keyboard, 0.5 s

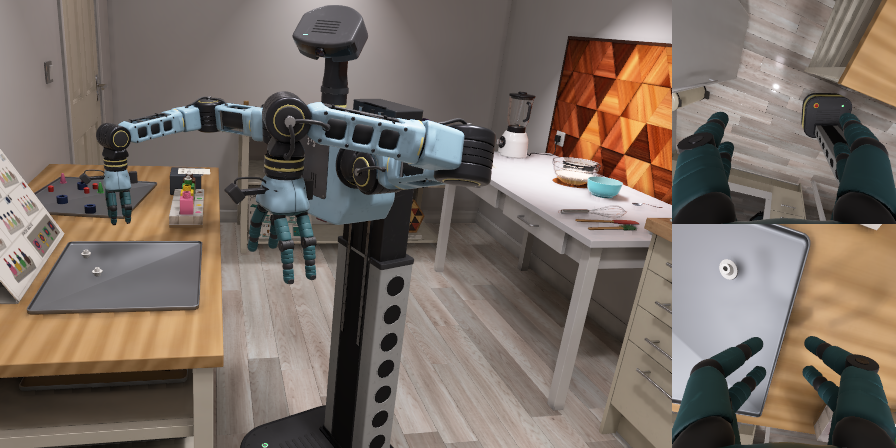R -560 555 1513, 1 100 1, -45 0 89, 42, tips 18 -29 131, 19 29 131, -19 29 131, -19 -29 131. L -62 359 841, 0 100 0, -52 0 85, 112, tips 19 66 131, 19 -66 131, -19 -66 131, -19 66 131. Base. Camera 1482, 2 33 94, 100 -7 0

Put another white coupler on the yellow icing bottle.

R> a25 f25 s69
